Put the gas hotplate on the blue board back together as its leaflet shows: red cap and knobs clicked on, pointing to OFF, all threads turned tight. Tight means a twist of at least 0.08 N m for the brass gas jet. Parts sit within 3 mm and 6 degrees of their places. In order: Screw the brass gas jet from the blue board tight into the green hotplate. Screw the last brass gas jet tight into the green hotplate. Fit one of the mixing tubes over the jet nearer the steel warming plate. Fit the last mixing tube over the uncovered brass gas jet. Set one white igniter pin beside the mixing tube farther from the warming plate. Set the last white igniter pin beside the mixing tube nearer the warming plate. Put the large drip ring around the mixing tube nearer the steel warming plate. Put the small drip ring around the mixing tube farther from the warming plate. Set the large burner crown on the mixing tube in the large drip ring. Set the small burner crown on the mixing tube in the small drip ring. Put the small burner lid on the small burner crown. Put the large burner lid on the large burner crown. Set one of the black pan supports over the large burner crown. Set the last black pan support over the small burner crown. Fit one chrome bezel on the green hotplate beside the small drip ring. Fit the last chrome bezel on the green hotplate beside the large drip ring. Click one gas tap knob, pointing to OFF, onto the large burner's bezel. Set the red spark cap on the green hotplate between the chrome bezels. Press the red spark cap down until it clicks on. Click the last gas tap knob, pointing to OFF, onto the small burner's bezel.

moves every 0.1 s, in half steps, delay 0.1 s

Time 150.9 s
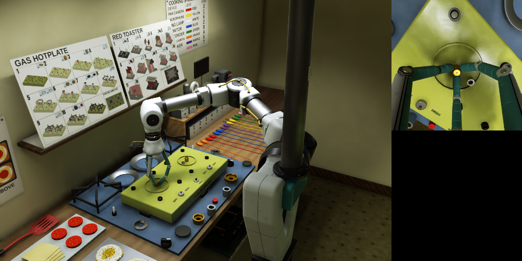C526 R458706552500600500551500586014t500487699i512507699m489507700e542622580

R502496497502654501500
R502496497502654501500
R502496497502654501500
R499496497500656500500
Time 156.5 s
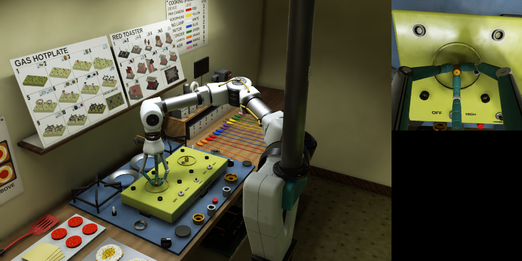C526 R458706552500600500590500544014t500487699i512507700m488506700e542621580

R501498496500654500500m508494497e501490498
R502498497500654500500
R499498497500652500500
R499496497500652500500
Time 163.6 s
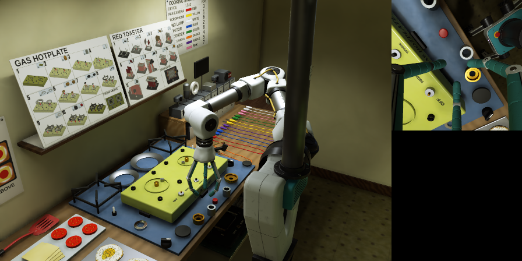C526 R509703527499600500497500400044t500472700i524514699m476514700e574614584

R530554482501482498500e507530507
R511534491e504520505
R503516495e506508502
hold
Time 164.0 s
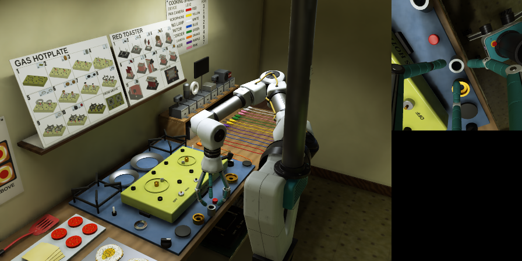C526 R513710526500600500505500400044t500472700i524514699m476514700e574617585

R499500497500500500500
hold
hold
hold
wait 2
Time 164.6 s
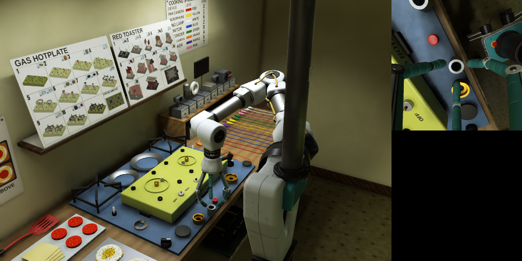C526 R513710526500600500505500400044t500472700i524514699m476514700e574616585

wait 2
R499518497
R499534497
R501544498
R501540498
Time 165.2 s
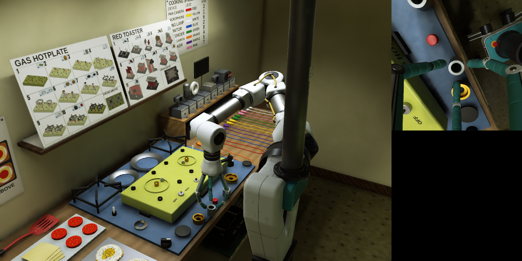C526 R512714526500600500505500400044t500472700i524514699m476514700e573618585

R501528498
hold
hold
Rt500503500i498499500m502499500
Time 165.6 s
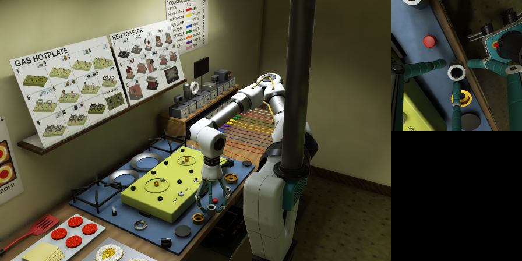C526 R513718526500600500505500400044t500472700i524514699m476514700e572620586

Rt500505500i496497500m504497500
Rt500505500m504497500
Rt500505500i496498500m504497500
Rt500505500i496498500m504498500
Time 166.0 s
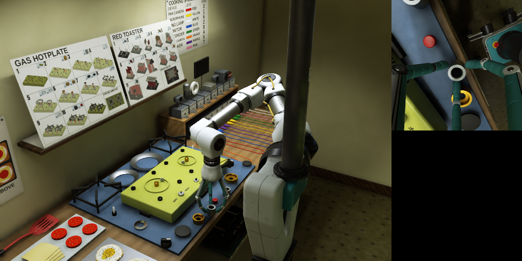C526 R513718526500600500505500400034t500477700i521512699m480511699e572620586

Rt500505500i496498500m504498500
Rt500501500i496498500m501500500
Rt500504498i496497498m505497498
Rt500508497i491494496m511494496
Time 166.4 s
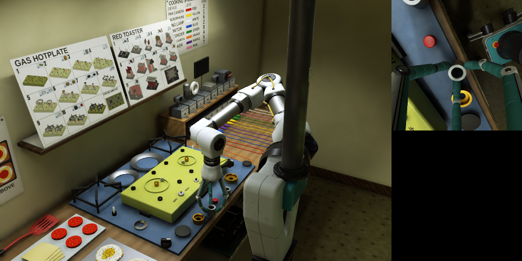C526 R513718526500600500505500400029t500480700i518511700m481511700e572620586

Ri492495497m510494497
Rt500505499i494496498m507496498
hold
hold
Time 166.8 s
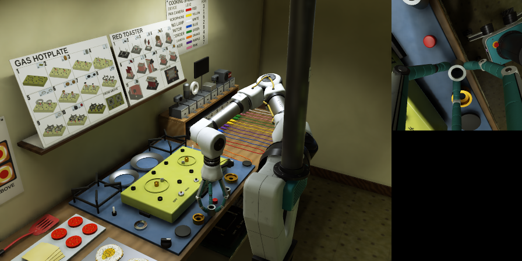C526 R513718526500600500505500400028t500481699i518510699m482510699e572620586

R499472497
R497442498
R485408504e529466496
R468388512e522456493
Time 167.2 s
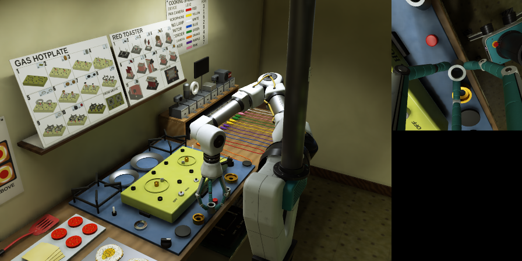C526 R512712526500600500505500400028t500481699i518510699m482510699e573618585

R440390527
R415406539t500507498i492495498m509495497
R394436548t500508498i491495498m510494497
R379462555i491494497
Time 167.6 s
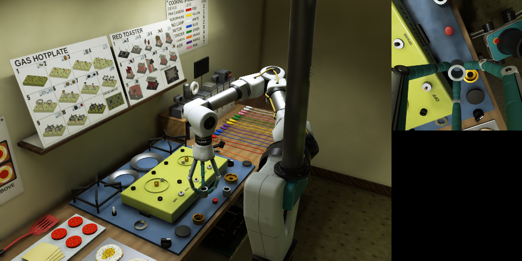C526 R501697531500600500505500400027t500481699i517510699m482510699e570611584

R373482558e432488492
R370492561e425494489
R370496561i491494497e420498486
R370498561e421500484
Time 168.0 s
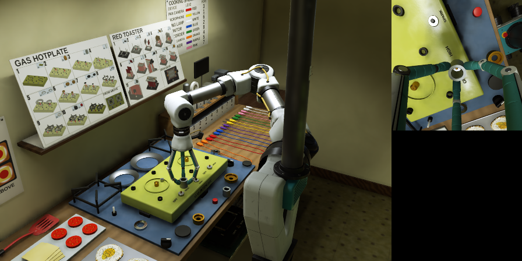C526 R481695541501600500505500400027t500481699i517510699m482510699e558609582

R374498559
R381498556
R407504543
R437510527
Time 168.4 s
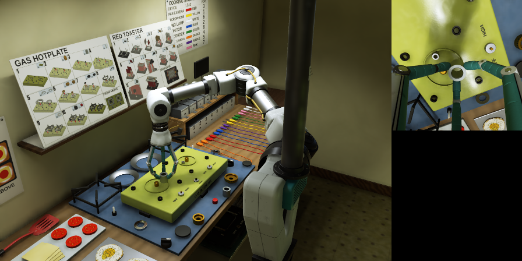C526 R462695550501600500505500400027t500481699i517510699m482510699e545610578

R468512512
hold
hold
hold
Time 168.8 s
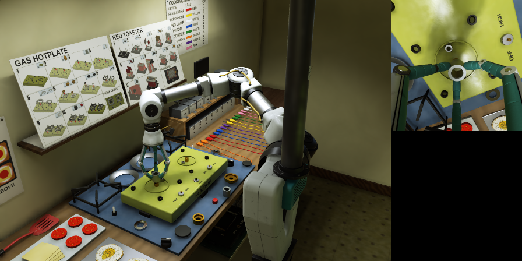C526 R458697552500600500505500400027t500481699i517510699m482510699e542611578

R501498498
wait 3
R501504498
R503512499
R503520499
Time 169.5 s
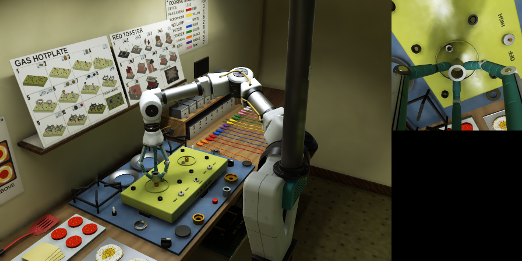C526 R458698552500600500505500400027t500481699i517510699m482510699e542611578

R501526498
R499528497
R499528497
R501520496
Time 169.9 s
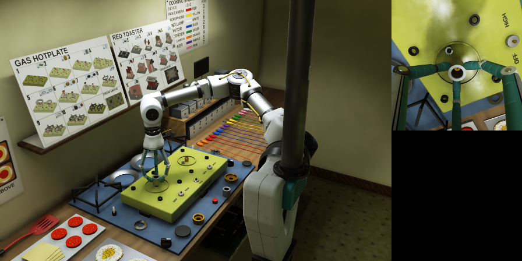C526 R458702553500600500505500400027t500481699i517510699m482510699e542614578

hold
hold
hold
R501498498t500506499i493496498m508495498
Rt500502499i498499499m503498499
